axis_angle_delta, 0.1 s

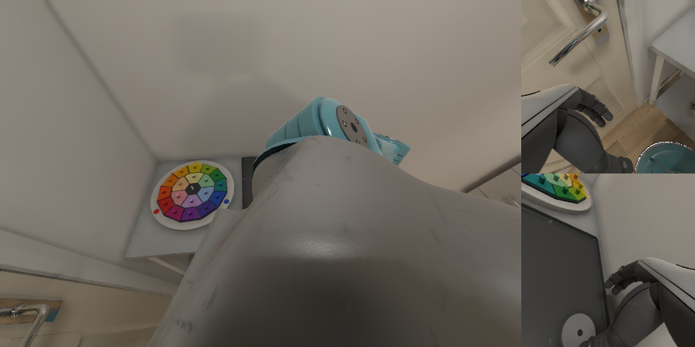R 99 -676 69, 1 0 -100, 97 -23 1, 82, tips 15 -2 124, 24 95 125, 7 95 125. L 312 109 172, -37 -30 -88, -87 -22 44, 60, tips 15 -9 124, 21 -84 125, 4 -84 125. Base. Head -73 52. Camera 57 -72 672, 18 -59 -78, -96 -29 0

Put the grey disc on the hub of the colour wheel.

right position: -0.5 -0.2 -2.2; rotation: 0.05 0.32 -0.95 0.9; gripper: 8.2; thumb: 0.0 -0.1 0.0; index: 0.0 0.0 0.0; middle: 0.0 0.0 0.0
left position: 0.0 0.0 0.0; gripper: 6.0; thumb: 0.0 0.0 0.0; index: 0.0 0.0 0.0; middle: 0.0 0.0 0.0
base: 0.0 0.0 0.0
